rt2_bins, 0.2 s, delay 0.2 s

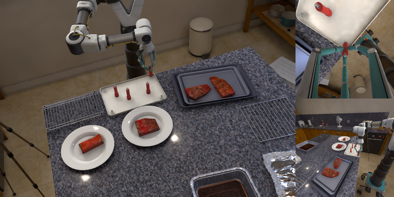R 363 67 78, 0 6 -100, -96 -27 -2, 14, tips 0 -11 199, 13 8 199, -12 8 199. Base. Camera 1707 -80 1258, -68 6 -73, 16 98 -7

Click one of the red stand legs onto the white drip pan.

0 128 128 124 128 128 128 255 128 128 128 128 128 128 128 128 128 128 128 128
